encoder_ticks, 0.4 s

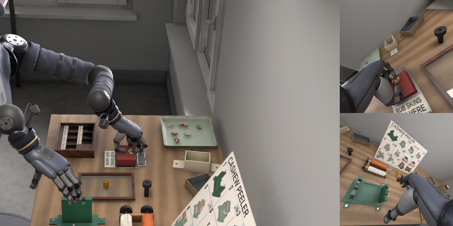R joints 63 70 -26 107 73 -97 25, 503 -404 215, 0 0 -100, 100 0 0, 96, tips 15 -12 123, 21 106 124, 4 106 125, -13 107 122, -28 104 102. L joints 69 23 -70 103 35 -104 84, 563 64 29, 0 0 -100, -95 -31 0, 15, tips 17 -26 106, 17 -68 108, 7 -43 70, -10 -41 60, -22 -40 55. Torso joints 554. Base. Camera 988 -1451 1121, -17 85 -51, 97 23 6
2761,2843,1754,3269,2878,950,2333,96,15,-12,123,21,106,124,4,106,125,-13,107,122,-28,104,102,2838,2304,1246,3224,2452,869,2999,15,17,-26,106,17,-68,108,7,-43,70,-10,-41,60,-22,-40,55,554,0,0,2048

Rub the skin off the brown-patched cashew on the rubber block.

2760,2844,1754,3269,2879,950,2333,96,15,-12,123,21,106,124,4,106,125,-13,107,122,-28,104,102,2861,2295,1270,3252,2477,818,3004,14,17,-26,106,17,-68,108,7,-43,74,-10,-41,64,-21,-39,60,554,0,0,2048
